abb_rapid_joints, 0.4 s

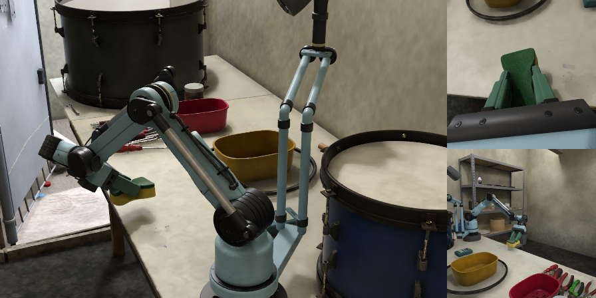R joints 13 49 130 -49 105 -77, 380 -245 876, -42 -65 -64, -84 54 0, 37. Camera -335 873 1561, 36 -84 -41, -92 -39 -1
MoveAbsJ [12.8,49.1,130.0,-48.5,105.2,-77.1], vmax, fine, tool0;
g_MoveTo 36.9;

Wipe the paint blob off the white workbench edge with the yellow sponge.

MoveAbsJ [11.3,42.0,139.9,-48.6,107.3,-75.0], vmax, fine, tool0;
g_MoveTo 51.9;
